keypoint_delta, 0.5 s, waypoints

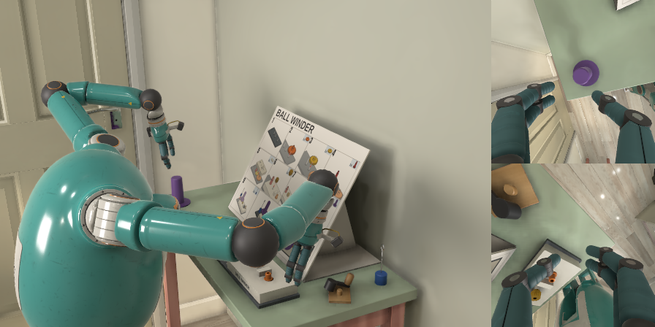R 103 730 1252, -26 96 -8, -34 -17 -92, 37, tips 0 -28 145, 12 27 146, -12 26 147. L -285 651 1922, 15 95 27, 5 27 -96, 55, tips 0 37 145, 12 -35 147, -12 -36 147. Base. Camera 1722, -1 33 94, 100 3 0

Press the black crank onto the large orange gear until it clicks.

R600510549467495497473485487t500500500i500499500m500500500 L500499501498500505500502496t500500500i500500500m500501500 B500500500
